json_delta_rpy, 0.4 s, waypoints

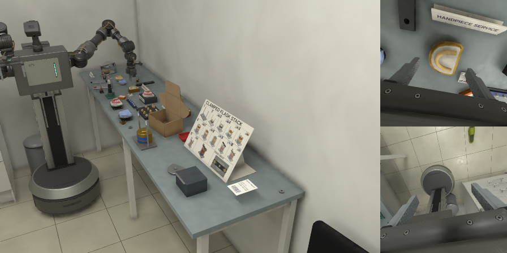R 342 -182 350, 0 0 -100, 0 -100 0, 110. L 48 639 76, 0 0 -100, 100 -3 0, 95. Base. Camera 2586 -150 1039, -79 40 -46, 46 89 -1

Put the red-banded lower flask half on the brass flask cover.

{"right": {"position": {"x": -0.1, "y": 0.3, "z": 0.0}}, "left": {"position": {"x": 0.5, "y": 0.2, "z": -58.1}, "rotation": {"roll": 0.0, "pitch": 0.0, "yaw": -0.1}}, "base": {"forward": -0.1, "left": 0.0, "turn_left": 0.0}}
